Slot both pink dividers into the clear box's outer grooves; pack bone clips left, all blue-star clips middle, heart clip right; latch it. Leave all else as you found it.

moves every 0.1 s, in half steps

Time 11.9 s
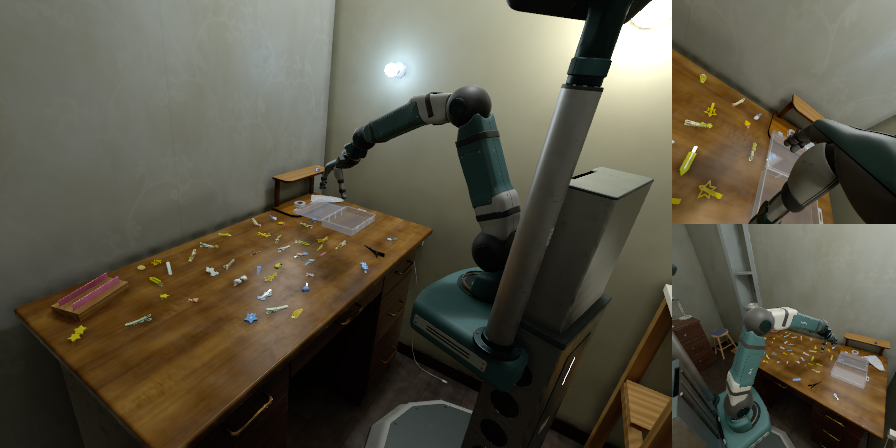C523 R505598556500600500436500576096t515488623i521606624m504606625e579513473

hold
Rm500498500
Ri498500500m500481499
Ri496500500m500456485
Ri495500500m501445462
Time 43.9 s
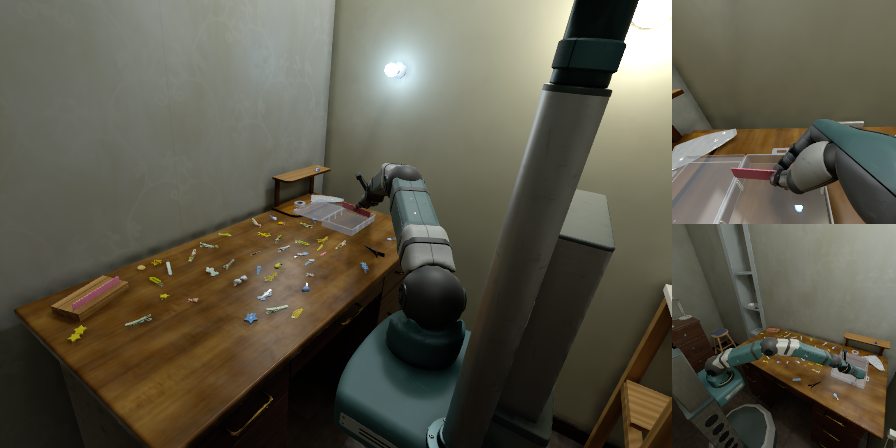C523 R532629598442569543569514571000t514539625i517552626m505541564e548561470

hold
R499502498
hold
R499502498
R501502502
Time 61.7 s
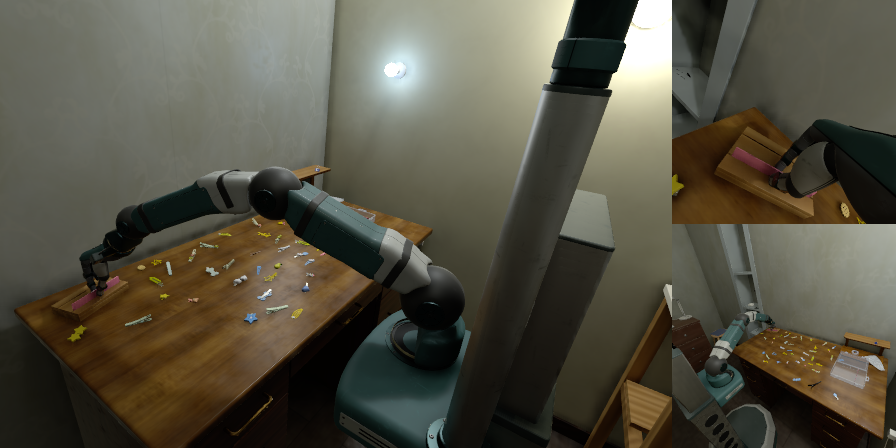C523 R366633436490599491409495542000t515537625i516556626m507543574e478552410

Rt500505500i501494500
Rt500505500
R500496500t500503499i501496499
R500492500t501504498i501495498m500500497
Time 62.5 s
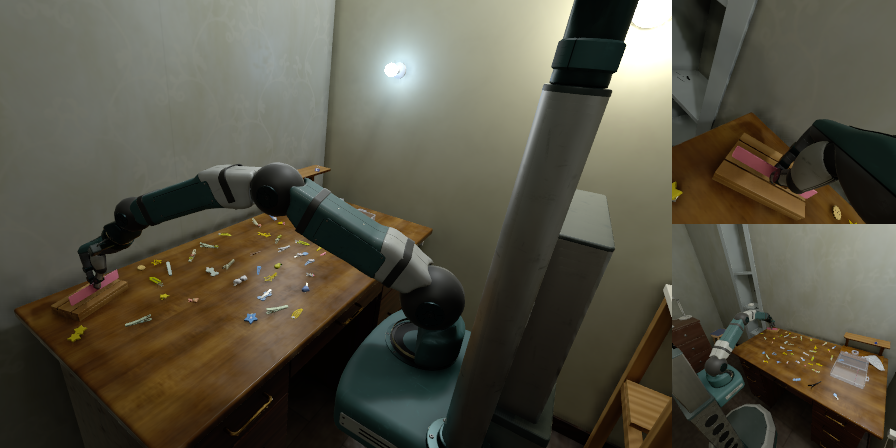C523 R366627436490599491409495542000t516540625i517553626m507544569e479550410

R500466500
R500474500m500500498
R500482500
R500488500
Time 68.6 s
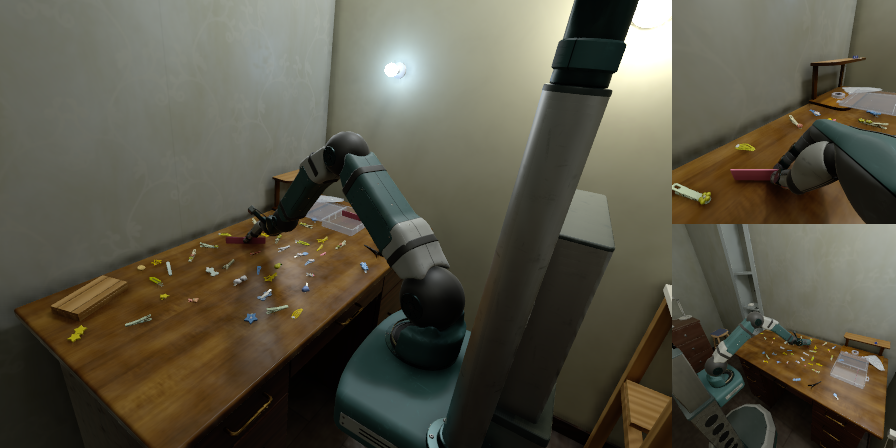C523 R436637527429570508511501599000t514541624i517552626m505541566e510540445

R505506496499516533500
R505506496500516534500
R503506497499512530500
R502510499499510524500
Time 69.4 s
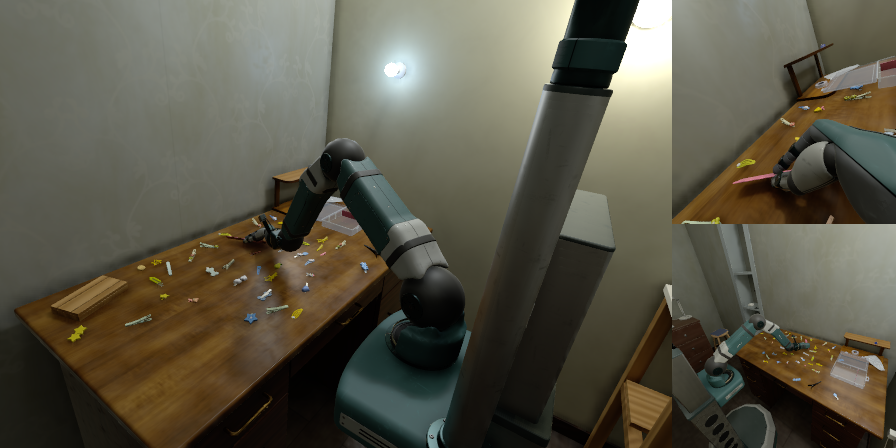C523 R436637527412545518524507597000t511538625i517551626m505541565e509544447

R497504500501500502500i500499500
hold
R497498497
R497488497
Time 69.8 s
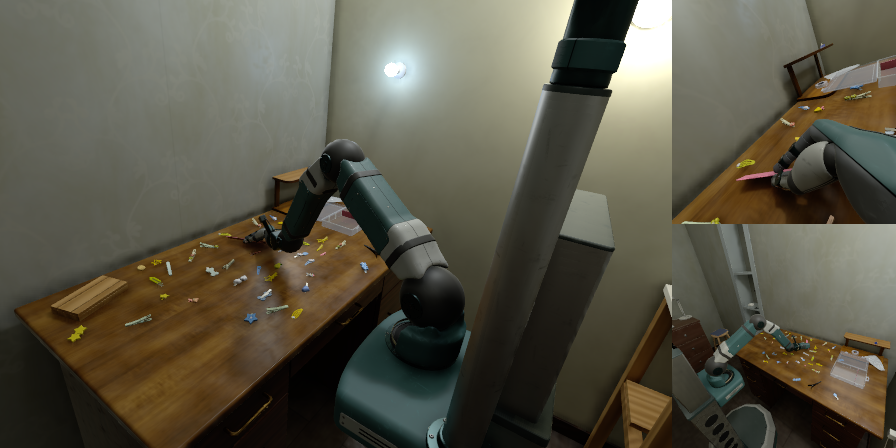C523 R436637527412544519524506597000t511539625i517553626m505541566e509544447

R499478498
R498470501
R500454500
R499440498t501504499
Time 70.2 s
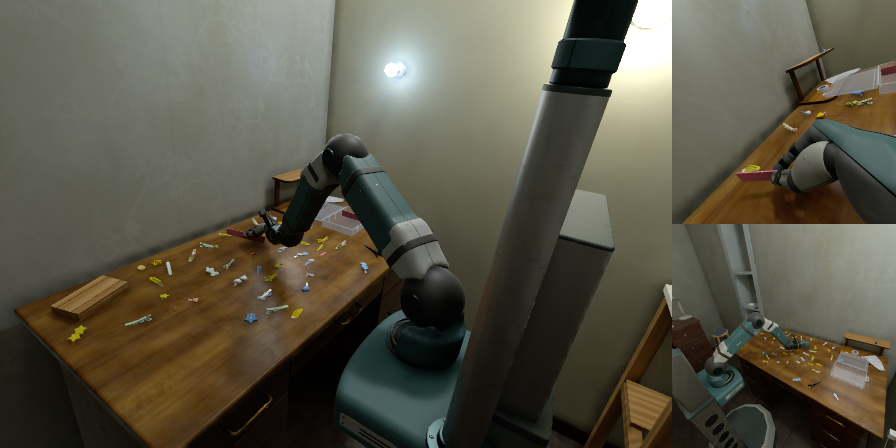C523 R436631527412544519524506597000t514541624i517553626m505541566e510540445

R499444498
R498458501
R500472500i501496499
R500480500
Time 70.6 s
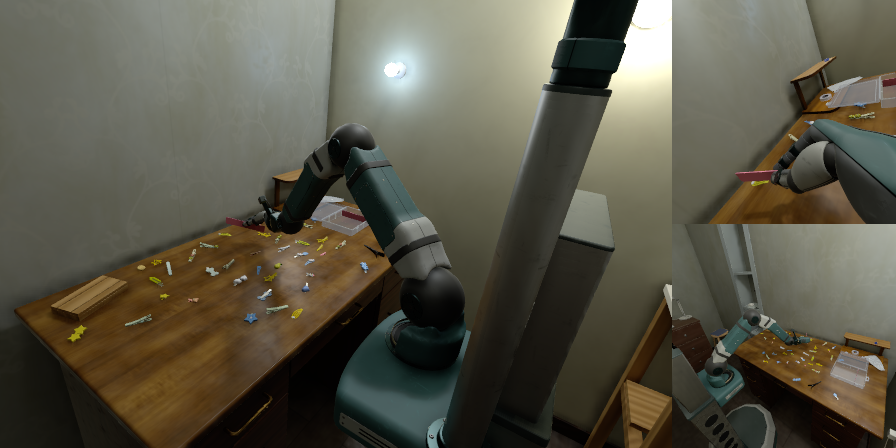C523 R436622527412544519524506597000t514541624i517554626m505541566e513534442

R500486500
R498492501
R500496500
hold
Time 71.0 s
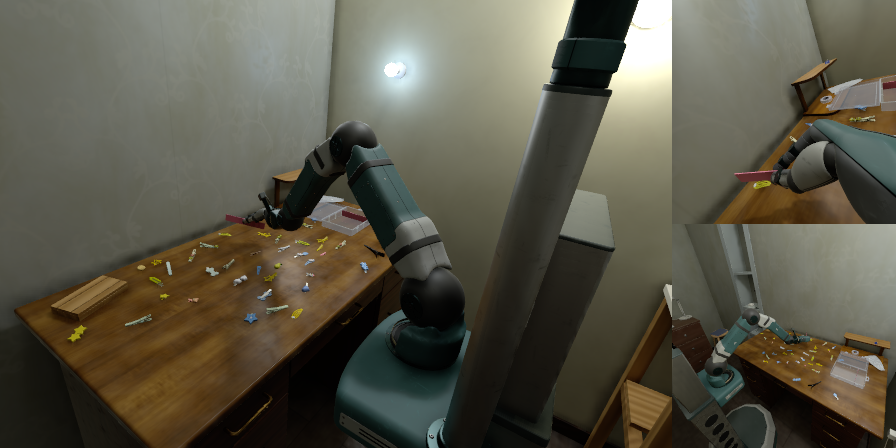C523 R436620527412544519524506597000t514541625i518553626m505541566e513533441

hold
hold
R518498511499504498500
R539498524497508497500
R565498539496512495500
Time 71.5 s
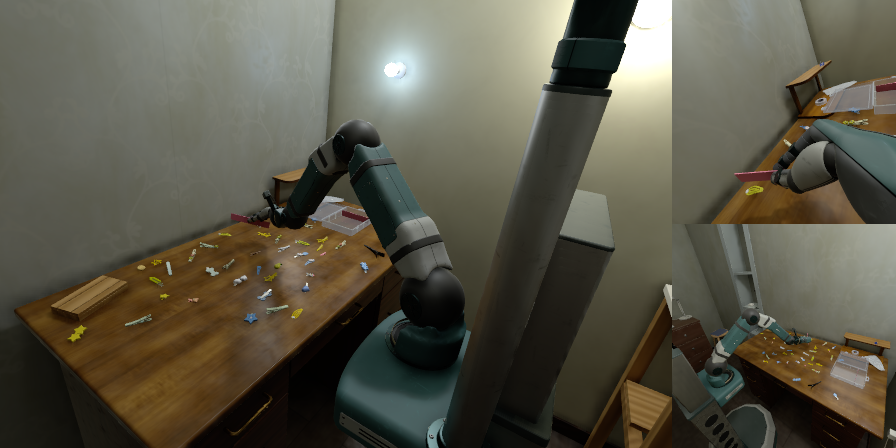C523 R441620530413545521527507596000t514541625i518553626m505541566e515533442

R581500546495514497500
R591500554495518497500
R593500557493518495500
R593498557493518495500
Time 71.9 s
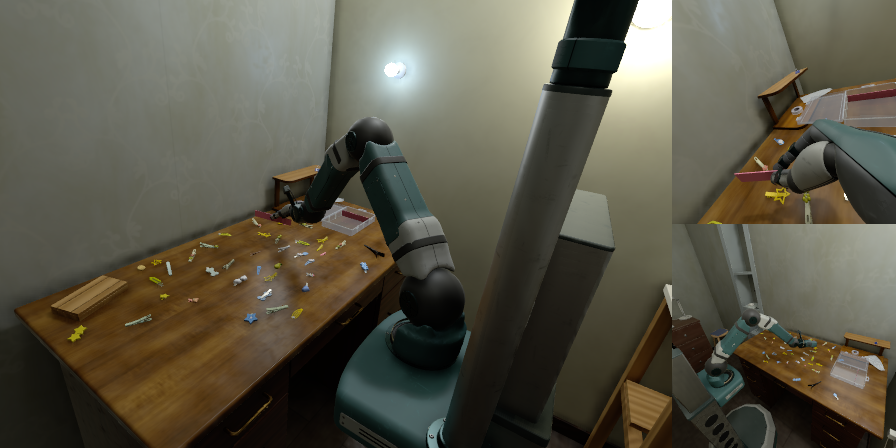C523 R459620541418549529538510592000t514541625i518553626m505541566e521531444

R595498556493516495500
R594498554493516495500
R593498557493516495500
R593498557495516497500
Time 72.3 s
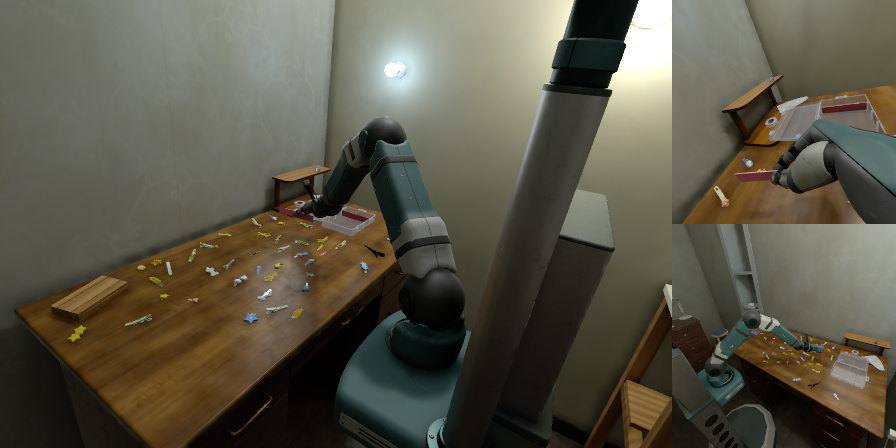C523 R478619553423553536549513586000t514541625i518553626m505541566e529531447

R595498556495516497500
R595498556495516497500
R595498556493516498500
R595500556493516498500
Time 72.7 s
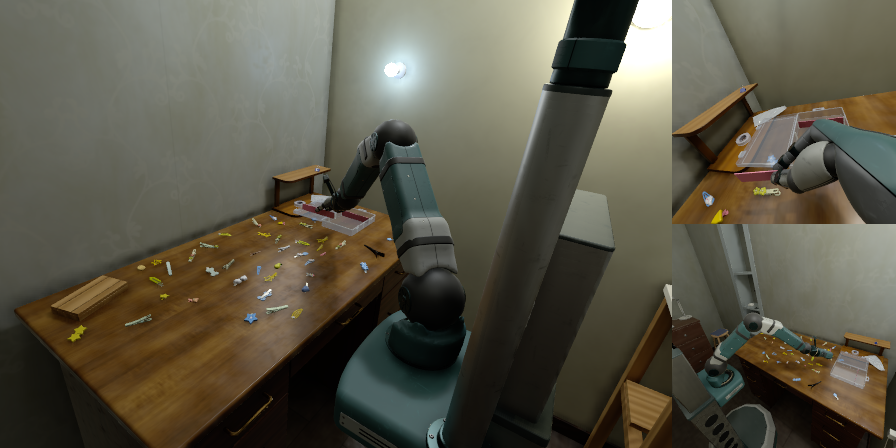C523 R494619563428555541558515580000t514541625i518553626m505541566e535532451

R594500554492516497500
R592504556493516498500
R589512553493514498500
R571524540496510498500
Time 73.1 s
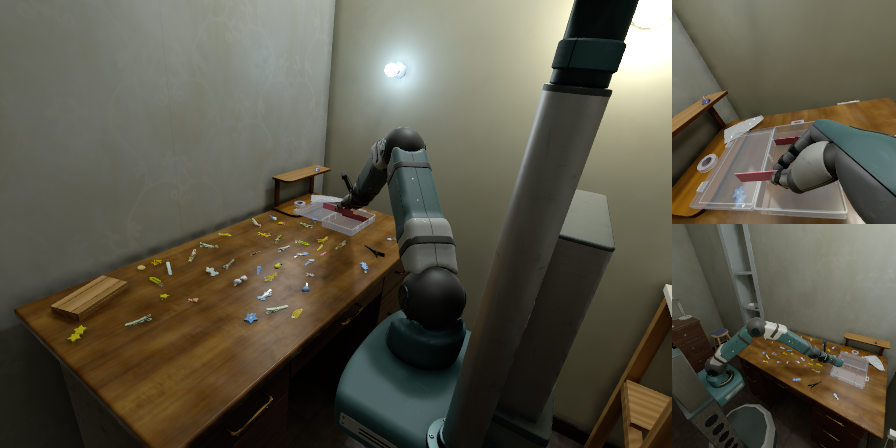C523 R514621575434559546567519572000t514541625i518553626m505541566e541536456

R546532526497506497500
R522530513499504498500
R510524505500502500500
R504516499
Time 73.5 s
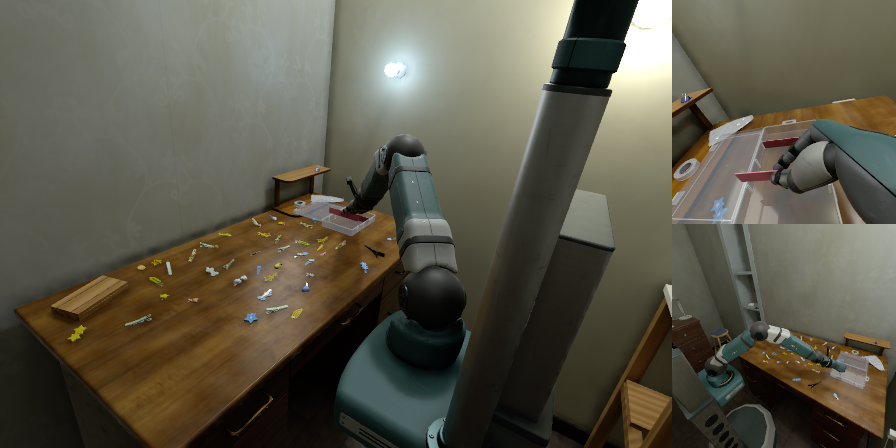C523 R518627578435560547568519570000t514541625i518553626m505541566e543541460

R502510499
hold
R500502500
hold
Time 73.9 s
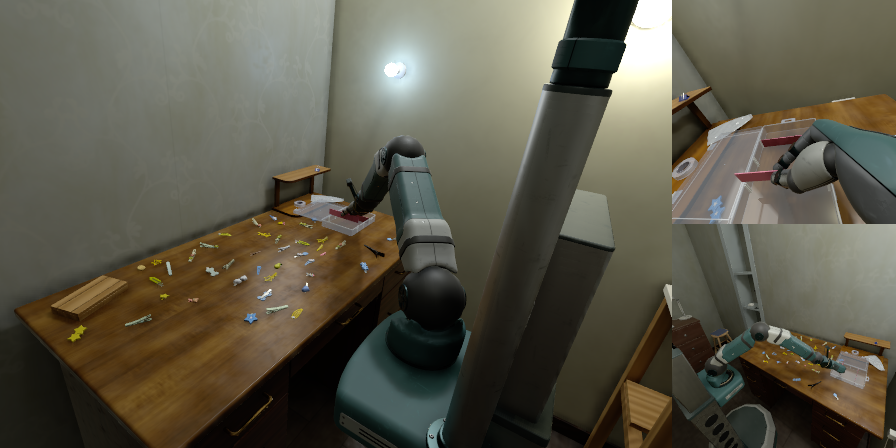C523 R519628578435560547568519570000t514541625i518553626m505541566e543542460

hold
hold
R499502498
R500504497
R500506497498502501500
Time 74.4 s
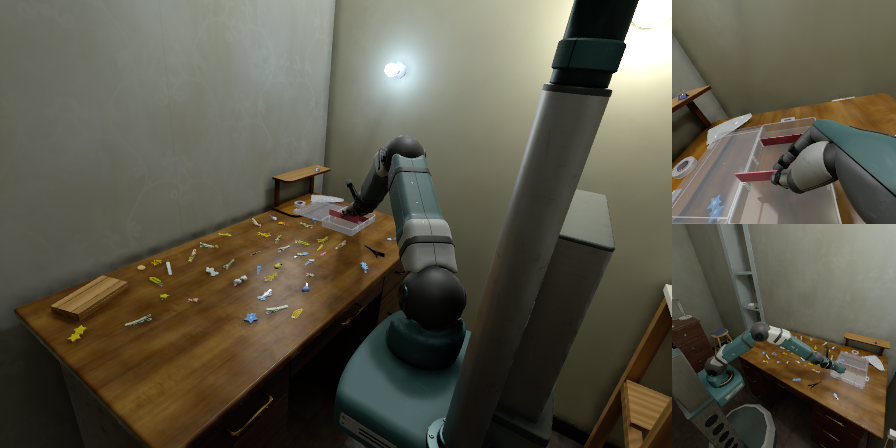C523 R519628577435560547568519570000t514541625i518553626m505541566e543542460

R503504497500502503500
R502504499
R502504499
R500504500
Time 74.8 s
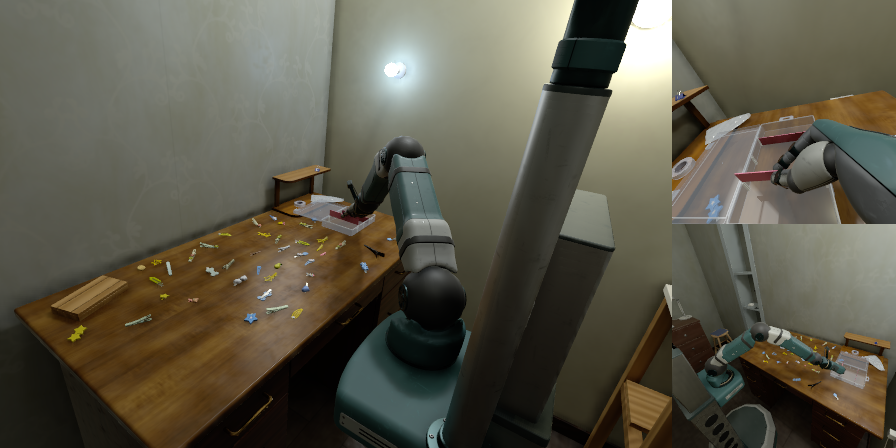C523 R519629577435559548569520570000t514541625i518553626m505541566e543542460

R500504500
R500504500
hold
hold
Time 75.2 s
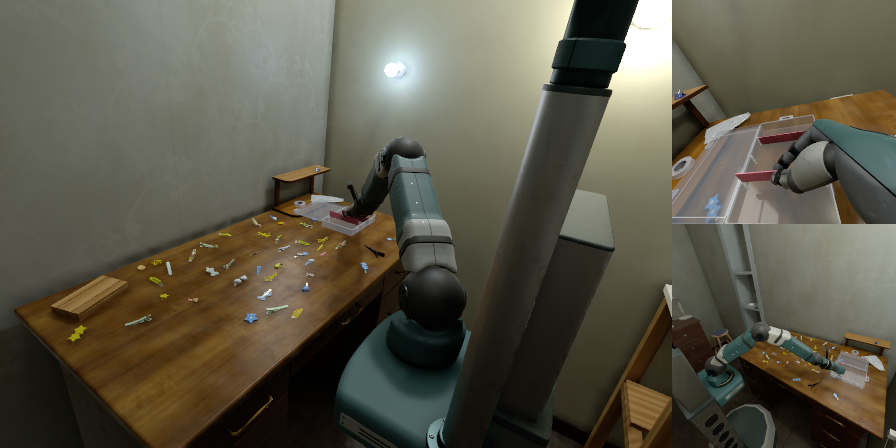C523 R519630577435559548569520570000t514541625i518553626m505541566e543542461

R499504498
hold
R499504498
R500504500
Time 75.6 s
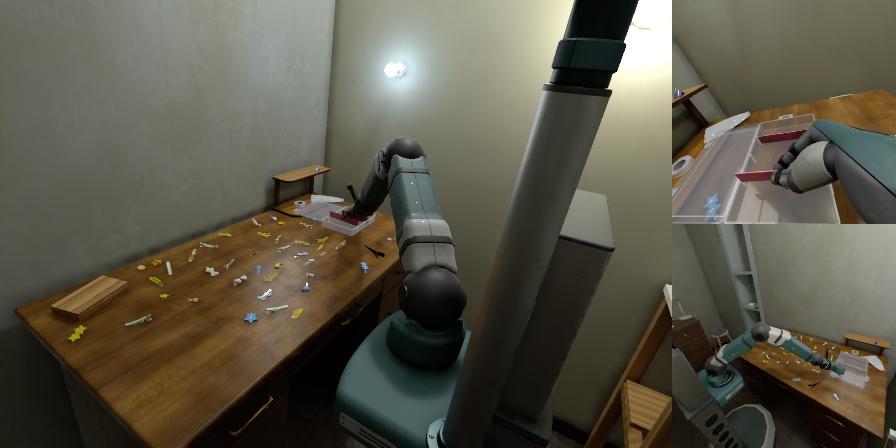C523 R519630577435559547569520570000t514541625i518553626m505541566e543542461

R501502502
R501502502
R500504500
hold
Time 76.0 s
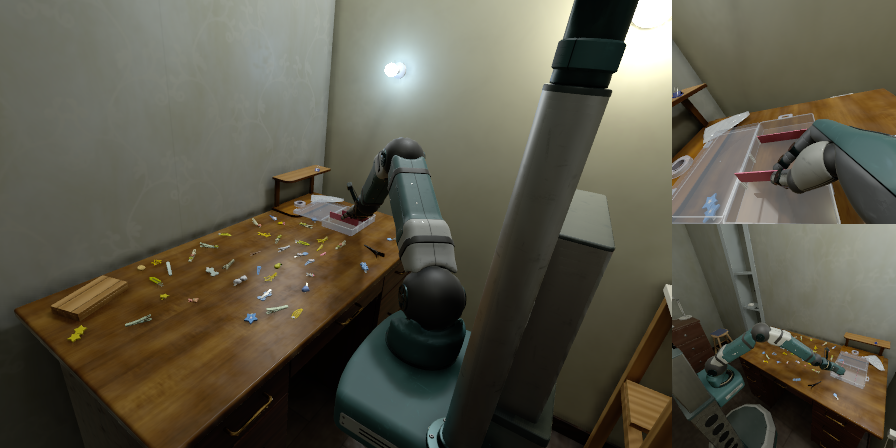C523 R519631577435559548569520570000t514541625i518553626m505541566e543543461

R499502498
hold
hold
R500500500
hold
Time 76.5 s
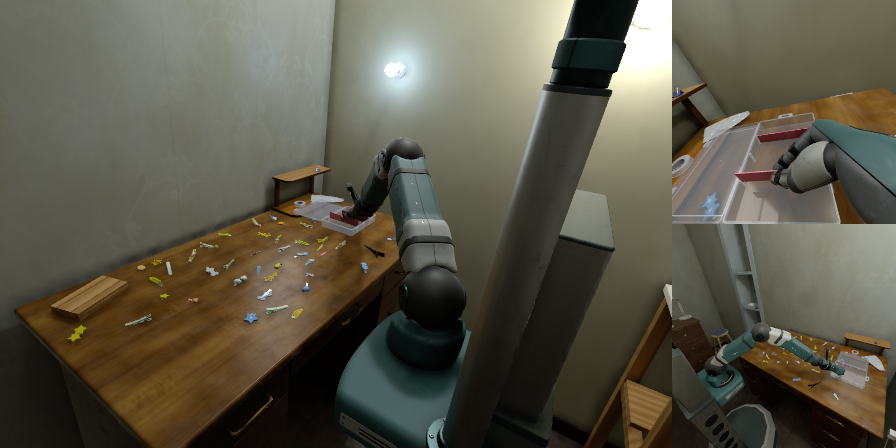C523 R519631577435559547569520570000t514541625i518553626m505541566e543543461

hold
R500504500
R500510500
R500514500
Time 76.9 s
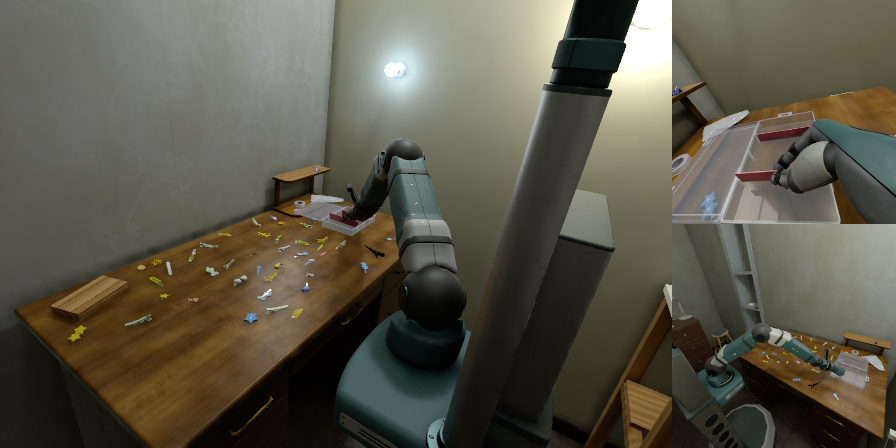C523 R519633577435559547569520570000t514541625i518553626m505541566e543544461

R500516500
R500518500
R500518500
R500514500
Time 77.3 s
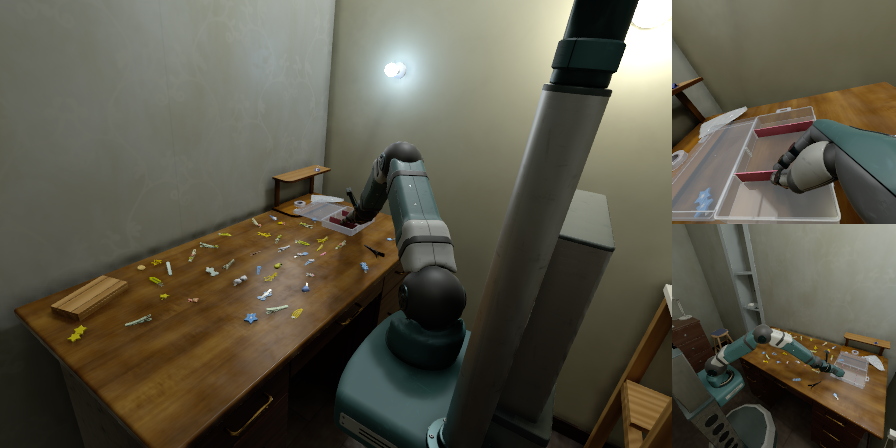C523 R519636577435559547569520570000t514541625i518553626m505541566e543546463

R500508500
Ri500497499
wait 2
Rt501499500i500502501
Rt502499500
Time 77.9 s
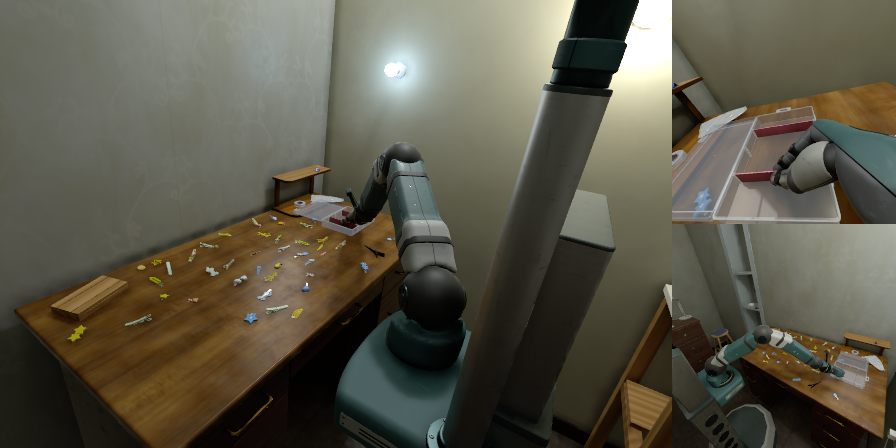C523 R519636577435559548569519570000t514540625i518552626m505541566e543546463

Rt502499500
Rt501499500
Rt501499500
hold
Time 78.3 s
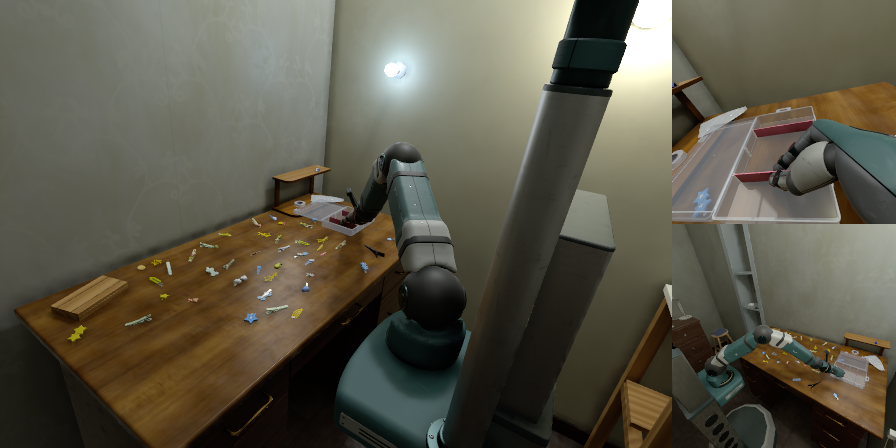C523 R519636577435559548569519570000t515537625i518553626m505541566e543546463

Rt500499500
hold
Rt499499499
hold
Rt499498500
Rt499496500
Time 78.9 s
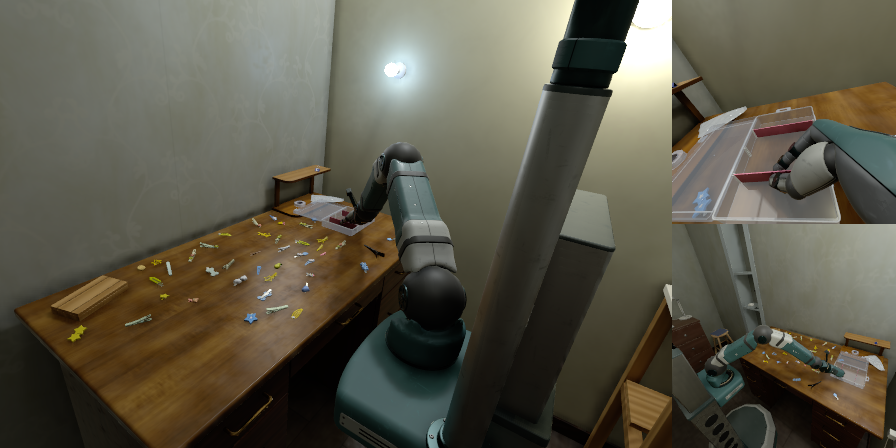C523 R519636577435559548569519570000t515536624i518553626m505541566e543546463

hold
R499498498t499497500
R499490498
R499478498
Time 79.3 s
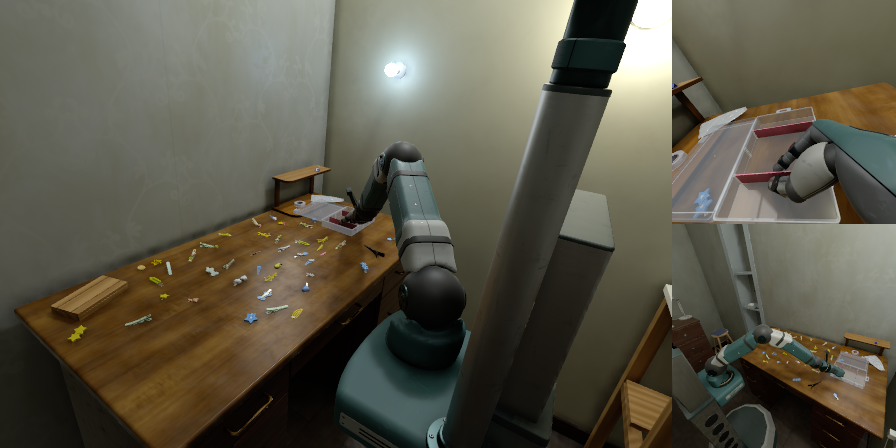C523 R519635577435559547569520570000t514533624i518553626m505541566e543546463

R497466500
R497454500
R499442498
R499448498
